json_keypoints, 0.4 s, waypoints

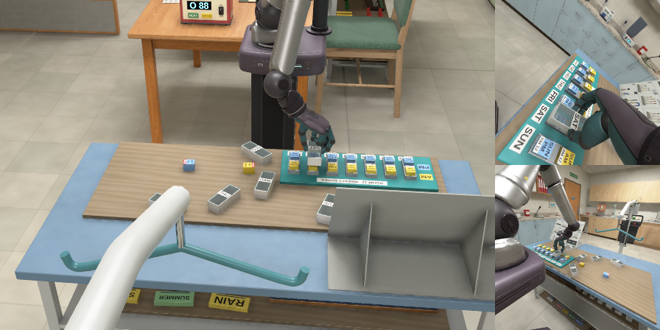R 451 158 90, 0 0 -100, -2 100 0, 33, tips 14 23 124, 24 71 125, 6 71 125, -10 43 56, -22 41 51. Base. Camera 1992 136 1037, -83 -9 -55, -11 99 0
{"arm": {"points": [452.0, 158.3, 210.4, 451.9, 131.7, 90.5, 451.1, 184.6, 90.4], "thumb": [14.1, 22.8, 124.1], "index": [24.5, 70.5, 125.2], "middle": [6.4, 71.0, 125.2], "ring": [-10.4, 43.1, 55.9], "little": [-22.0, 41.5, 50.7]}, "base": [0.0, 0.0, 0.000]}

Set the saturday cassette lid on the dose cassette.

{"arm": {"points": [452.2, 156.7, 208.3, 452.1, 137.7, 88.3, 451.5, 175.8, 88.3], "thumb": [17.0, 56.8, 111.3], "index": [21.5, 52.6, 120.2], "middle": [5.2, 53.5, 119.1], "ring": [-10.5, 43.5, 55.8], "little": [-21.2, 40.7, 51.1]}, "base": [0.0, 0.2, 0.000]}
